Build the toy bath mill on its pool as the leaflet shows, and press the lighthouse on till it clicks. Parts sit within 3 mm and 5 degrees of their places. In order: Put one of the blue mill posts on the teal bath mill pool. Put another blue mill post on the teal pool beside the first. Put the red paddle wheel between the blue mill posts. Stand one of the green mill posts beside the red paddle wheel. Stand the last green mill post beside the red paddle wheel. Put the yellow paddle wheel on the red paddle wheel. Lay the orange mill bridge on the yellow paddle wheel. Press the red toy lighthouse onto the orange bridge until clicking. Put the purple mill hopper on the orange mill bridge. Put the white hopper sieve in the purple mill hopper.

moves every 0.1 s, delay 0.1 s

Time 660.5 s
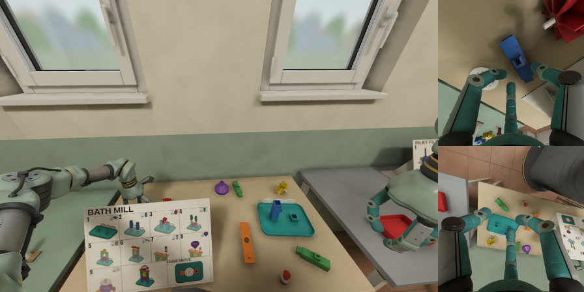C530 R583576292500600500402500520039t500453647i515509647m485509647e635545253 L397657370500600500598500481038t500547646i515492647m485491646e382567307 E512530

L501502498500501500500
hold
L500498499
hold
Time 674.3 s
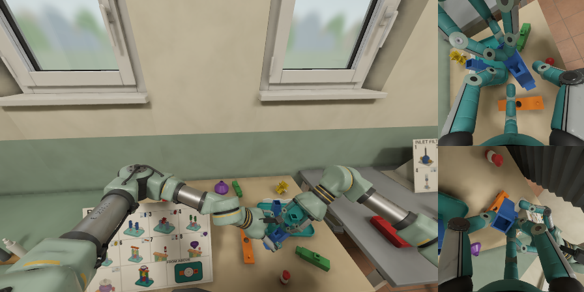C530 R553624324437575480428434479017t500464646i505504645m494504646e620587272 L541629325569570517524500403045t500549646i518490647m482489646e433578330 E512530

R511500516501503490500 L457465501499500503500
R517502524501505485500 L452463503499500504500
R524503533501507480500 L449461504499500505500
R528504539502508476500 L448461506498500505500
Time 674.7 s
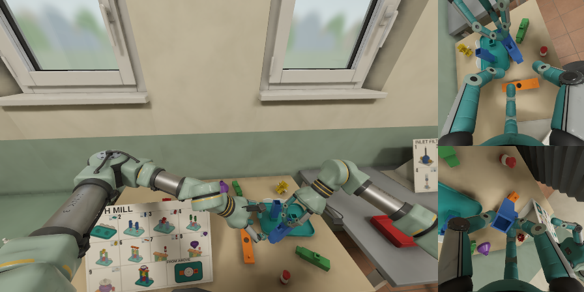C530 R559625331447583483419444482017t500464646i505504645m494504646e619583276 L525617326566573517524500403045t500549646i518490647m482489646e420565329 E512530

R531505544503509473500 L448461506498500505500
R532505545504510473500 L448461506499501505500
R532505544505511473500 L448461506499501506500
R532506542505510474500 L449462506499500506500
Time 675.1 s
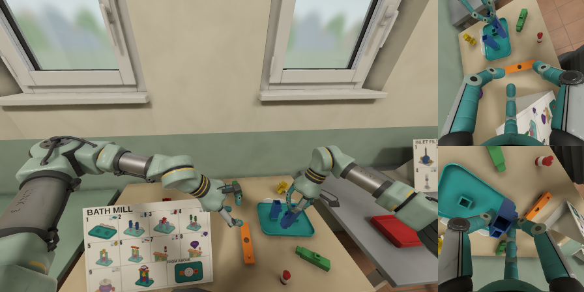C530 R571627347475596491404474491017t500464646i505504645m494504646e613574285 L506603328561577515524500403045t500549646i518490647m482489646e402551322 E512530

R528509537505509477500 L453464505498500505500
R523511530504507482500 L458468504498500505500e470482474
R515512520504505488500 L468476503e479487480
R509513511502503492500 L478483502499500503500
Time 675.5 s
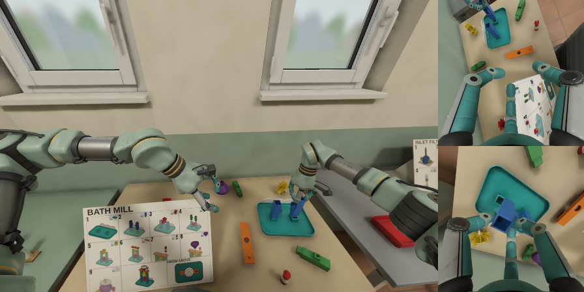C530 R583632362502600498400502501017t500464646i505504645m494504646e602569295 L488590331556582514524500403045t500549646i518490647m482489646e386541309 E512530

R504512503 L489491500
R501508500 L496495499500500501500
R501503499501500500500 L500498499
hold
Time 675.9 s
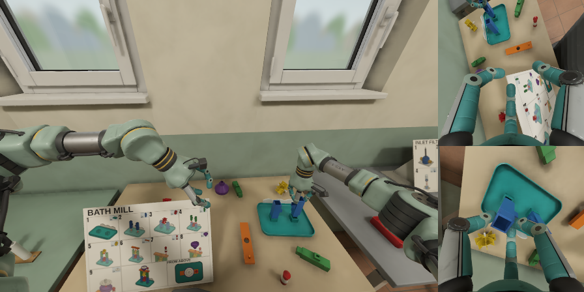C530 R584636363505600499400506502017t500464646i505504645m494504646e600571296 L485588331555582513524500403045t500549646i518490647m482489646e384540307 E512530

hold
hold
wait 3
R501499498 L502499498
hold
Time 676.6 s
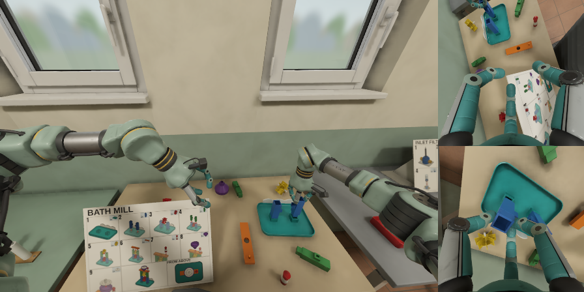C530 R584636363505600499400505502017t500464646i505504645m494504646e601571296 L485588331555582513524500403045t500549646i518490647m482489646e384540307 E512530

hold
hold
L500499499
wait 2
R501499498
R501500498
R501502497
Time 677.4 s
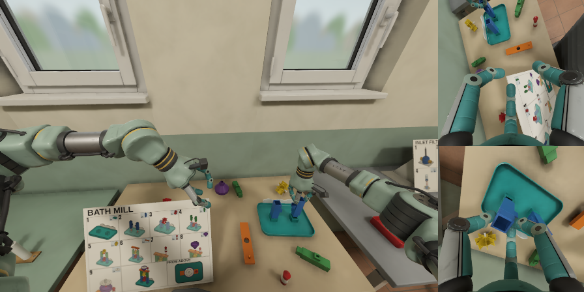C530 R584636363505600499400505502017t500464646i505504645m494504646e601571296 L485588331555582513524500403045t500549646i518490647m482489646e384540307 E512530

R501503497
R501504498
R501504498501500500500
R500504498
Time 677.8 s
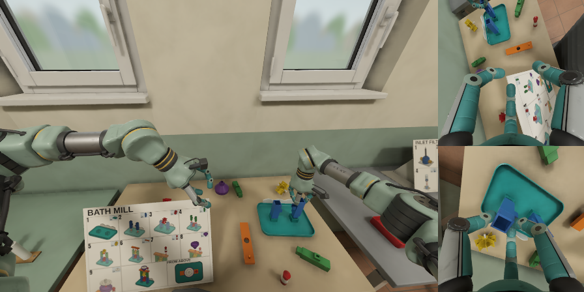C530 R585637363505600499400505502017t500464646i505504645m494504646e601572295 L485588331555582513524500403045t500549646i518490647m482489646e384540307 E512530

R501503498
hold
R500500499
hold
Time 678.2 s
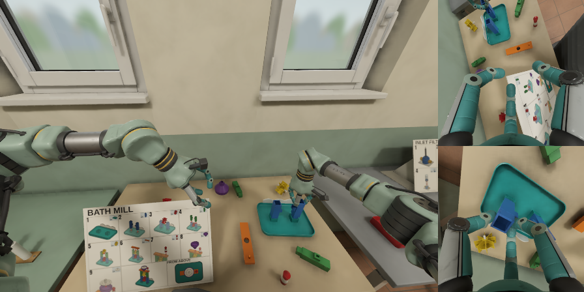C530 R585639363505600500400505503017t500464646i505504645m494504646e601573295 L485588331555582513524500403045t500549646i518490647m482489646e384540307 E512530

R500500498
R500499498
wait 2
R500500499
R500501499
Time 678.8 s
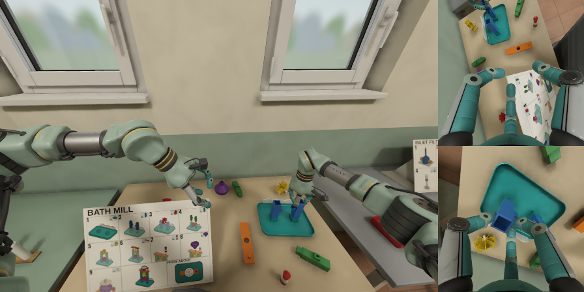C530 R585639363505600500400505502017t500464646i505504645m494504646e601574295 L485588331555582513524500403045t500549646i518490647m482489646e384540307 E512530

R500504498
R500505498
R500506498
R500506499
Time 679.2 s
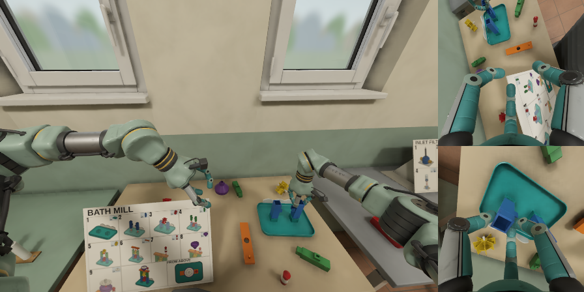C530 R585641363505600500400505502017t500464646i505504645m494504646e601575295 L485588331555582513524500403045t500549646i518490647m482489646e384540307 E512530

R500505498
R500503498
hold
hold
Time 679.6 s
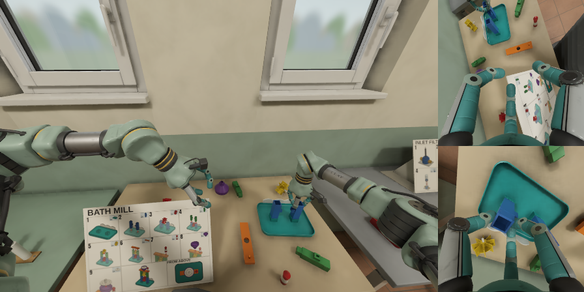C530 R585643363505600500400505502017t500463646i505504645m494504646e601576295 L485588331555582513524500403045t500549646i518490647m482489646e384540307 E512530

hold
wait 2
Rt500485500i506502500m494503500
Rt500484500
Rt500483500
